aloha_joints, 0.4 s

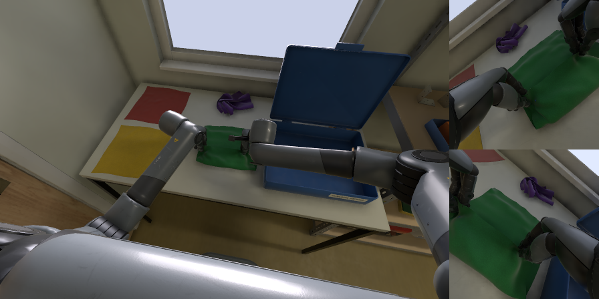R joints 58 35 -89 91 35 -53 85, 559 9 828, -18 9 -98, 98 13 -17, 0, tips 15 42 123, 24 49 124, 6 50 126, -13 47 121. L joints 7 17 -18 98 18 -72 18, 544 182 825, -19 -11 -97, -98 13 18, 0, tips 17 -43 124, 24 -54 126, 6 -50 126, -13 -47 121. Torso joints 733. Base. Head 10 56. Camera 120 12 1476, 55 10 -83, 17 -99 0
[0.129, 0.297, -0.317, 1.715, 0.318, -1.248, 0.313, 0.00, 0.017, -0.043, 0.124, 0.024, -0.054, 0.126, 0.006, -0.050, 0.126, -0.013, -0.047, 0.121, 1.017, 0.608, -1.559, 1.592, 0.607, -0.919, 1.475, 0.00, 0.015, 0.042, 0.123, 0.024, 0.049, 0.124, 0.006, 0.050, 0.126, -0.013, 0.047, 0.121, 0.733, 0.000, 0.000, 0.000, 0.173, 0.978]

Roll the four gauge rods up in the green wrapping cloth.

[0.123, 0.297, -0.323, 1.709, 0.309, -1.196, 0.297, 0.26, 0.017, -0.021, 0.124, 0.026, -0.073, 0.126, 0.006, -0.077, 0.127, -0.015, -0.075, 0.121, 1.000, 0.610, -1.559, 1.588, 0.539, -0.904, 1.504, 0.26, 0.017, 0.022, 0.124, 0.026, 0.074, 0.125, 0.006, 0.077, 0.127, -0.015, 0.076, 0.123, 0.733, 0.000, 0.000, 0.000, 0.172, 0.978]
